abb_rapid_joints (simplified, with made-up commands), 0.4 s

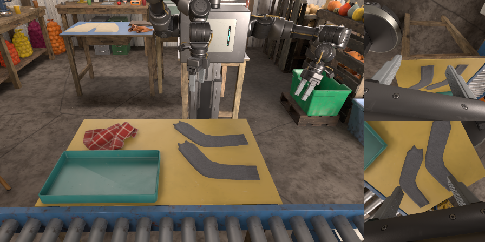R joints 132 9 -128 102 -52 35 117, 510 -111 1135, 0 0 -100, -90 44 0, 86. L joints 66 76 -53 124 -83 10 39, 412 392 1031, 15 -34 -93, 97 -12 20, 85. Torso joints 783. Base. Camera 1460 -196 1572, -84 2 -55, 2 100 1
T_ROB_R: MoveAbsJ [132.3,8.9,-128.2,102.4,-52.1,34.8,116.8], v10, fine, tool0;
T_ROB_R: g_MoveTo 86.2;
T_ROB_L: MoveAbsJ [65.7,76.3,-52.9,124.5,-83.4,9.9,39.2], v10, fine, tool0;
T_ROB_L: g_MoveTo 85.0;
Set_torso [782.7];
Set_base [0.0,0.0,0.0];

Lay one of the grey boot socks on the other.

T_ROB_R: MoveAbsJ [124.5,11.2,-127.0,104.4,-53.8,25.9,103.4], v150, fine, tool0;
T_ROB_R: g_MoveTo 66.2;
T_ROB_L: MoveAbsJ [82.1,59.7,-75.6,115.4,-82.8,1.8,29.2], v300, fine, tool0;
T_ROB_L: g_MoveTo 69.0;
Set_base [-0.1,0.0,0.0];
